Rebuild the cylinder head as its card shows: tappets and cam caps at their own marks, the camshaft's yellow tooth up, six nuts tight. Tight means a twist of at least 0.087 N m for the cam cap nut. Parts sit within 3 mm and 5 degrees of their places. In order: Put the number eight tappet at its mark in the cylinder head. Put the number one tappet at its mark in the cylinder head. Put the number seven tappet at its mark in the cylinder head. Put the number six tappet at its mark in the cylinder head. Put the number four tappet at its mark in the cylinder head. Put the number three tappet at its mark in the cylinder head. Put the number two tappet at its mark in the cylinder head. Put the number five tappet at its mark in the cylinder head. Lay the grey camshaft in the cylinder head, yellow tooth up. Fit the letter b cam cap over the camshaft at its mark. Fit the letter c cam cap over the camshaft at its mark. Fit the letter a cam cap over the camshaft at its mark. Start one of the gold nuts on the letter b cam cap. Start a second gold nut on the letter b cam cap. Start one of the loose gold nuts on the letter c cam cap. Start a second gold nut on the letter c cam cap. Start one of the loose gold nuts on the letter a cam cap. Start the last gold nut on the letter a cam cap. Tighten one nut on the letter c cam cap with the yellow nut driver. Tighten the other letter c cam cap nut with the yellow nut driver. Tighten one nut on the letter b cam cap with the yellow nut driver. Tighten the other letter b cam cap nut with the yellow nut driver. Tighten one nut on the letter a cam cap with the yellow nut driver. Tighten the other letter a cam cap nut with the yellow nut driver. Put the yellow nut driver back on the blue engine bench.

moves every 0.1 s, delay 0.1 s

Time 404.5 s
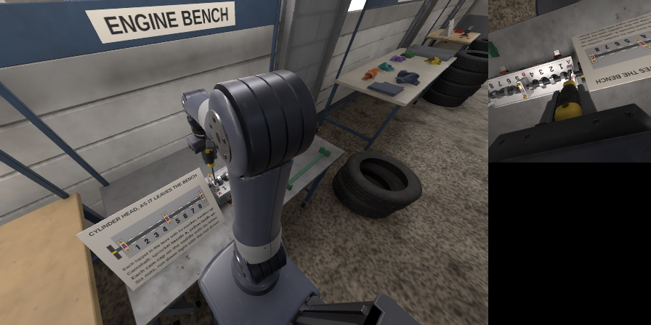C548 R468616359500600500425500434031e506527290 E460548

hold
R500499500500500500500
hold
R500499499500500500513
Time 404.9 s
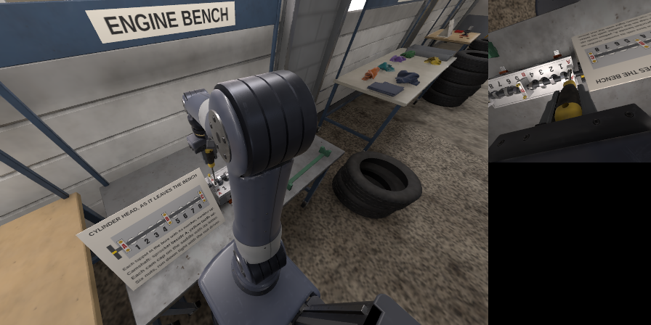C548 R468616359500600500425500434031e506527290 E460548

hold
hold
hold
R501500500500487500500
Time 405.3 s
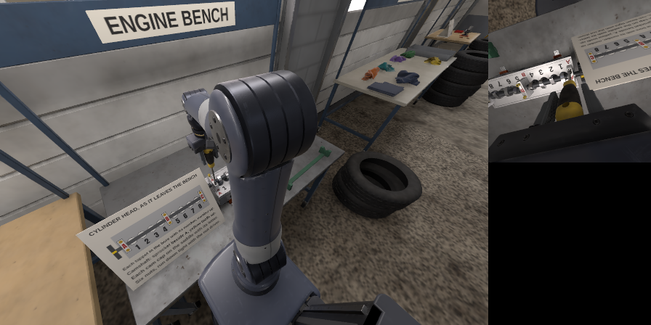C548 R468616359500600500425500434044e506527290 E460548

R501500500500465500500
R500500500500450500500
R500500500500444500500
R501500500500443500500
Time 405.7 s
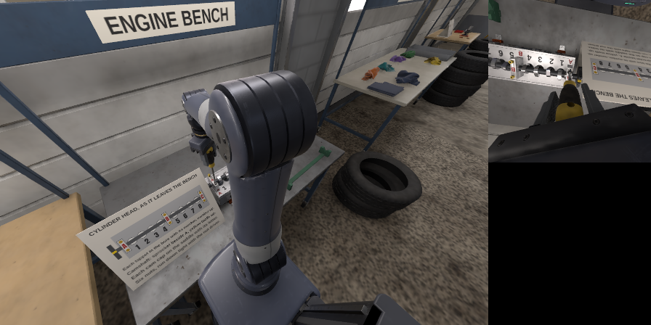C548 R468616359500600500480500402044e506527290 E460548

R501500500500444500500
R501500500500444500500
R500500500500443500500
R500499500499444500500
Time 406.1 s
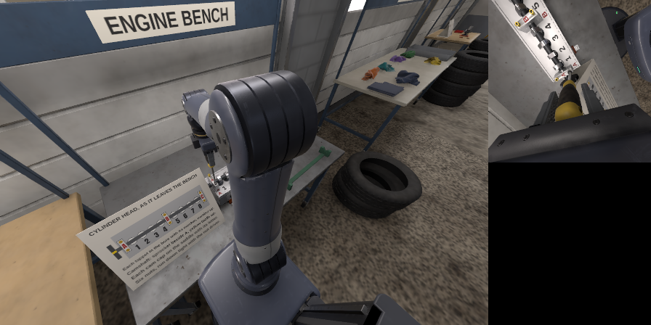C548 R468616359500600501560500420044e506527290 E460548

R500499500499444500500
R501500500500444500500
R501500500500445500500
R501500500500444500500
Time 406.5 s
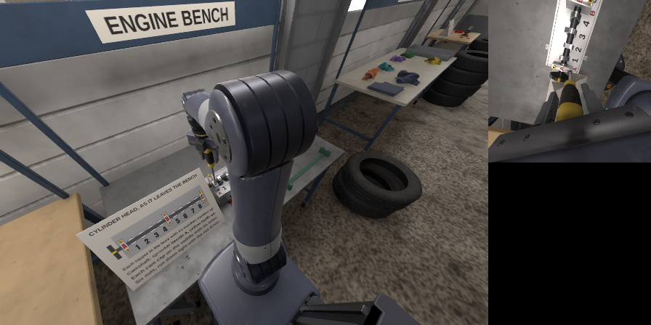C548 R468616359500600500598500480044e506527290 E460548

R500500500500443500500
R500500500500456500500
R501499500500478500500
R501499500
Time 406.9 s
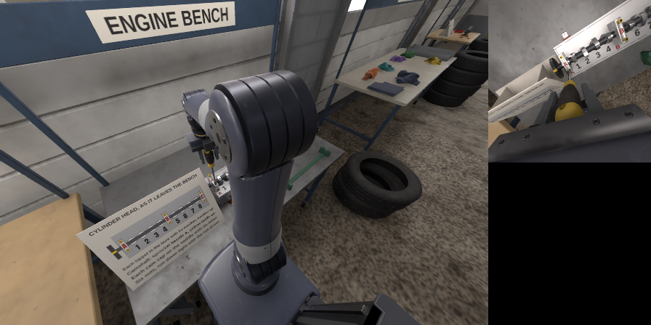C548 R468616359500600500587500550044e506527290 E460548

hold
hold
R500500500500500500460
R500500500500500500460
R501500500500500500460
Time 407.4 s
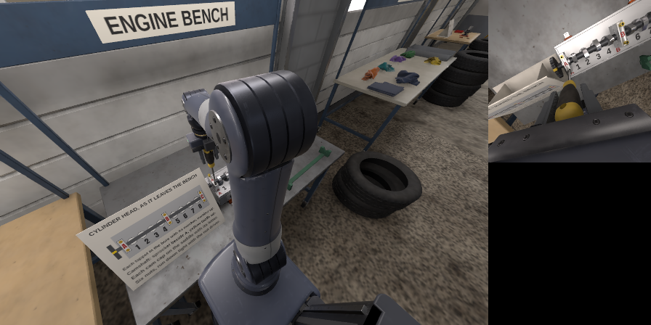C548 R468616359500600500587500550037e506527290 E460548

R501500500500500500466
hold
hold
R501500500500513500500
R501500500500535500500
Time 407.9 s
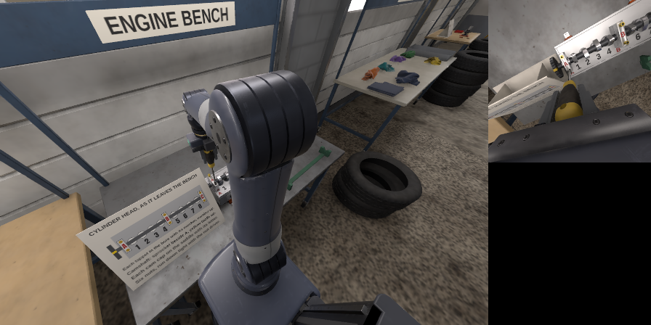C548 R468616359500600500588500548033e506527290 E460548

R500500500500550500500
R500500500500555500500
R500500500500556500500
R501500500500555500500
